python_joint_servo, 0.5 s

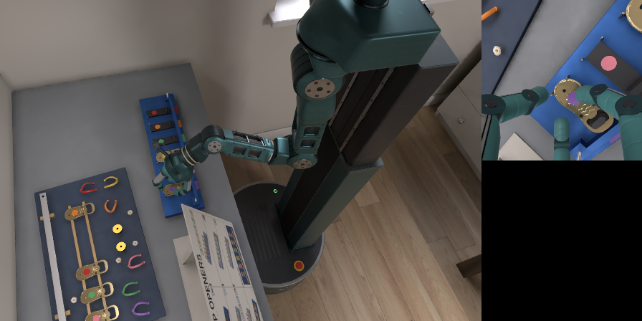R joints 13 -13 121 25 -54 150, 429 -27 71, 32 3 -95, -93 -20 -32, 36, tips 0 -26 152, 23 13 153, -23 13 153. Torso joints 728. Base. Camera 419 488 1135, -19 -46 -87, -97 24 9
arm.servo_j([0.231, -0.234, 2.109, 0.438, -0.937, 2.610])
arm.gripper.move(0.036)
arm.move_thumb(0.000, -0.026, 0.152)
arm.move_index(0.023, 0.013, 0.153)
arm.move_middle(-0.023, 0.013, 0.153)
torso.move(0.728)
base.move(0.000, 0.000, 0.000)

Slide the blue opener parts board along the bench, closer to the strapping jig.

arm.servo_j([0.065, 0.135, 2.076, 0.238, -1.311, 2.872])
arm.gripper.move(0.005)
arm.move_thumb(0.000, -0.017, 0.149)
arm.move_index(0.012, 0.006, 0.148)
arm.move_middle(-0.012, 0.007, 0.148)
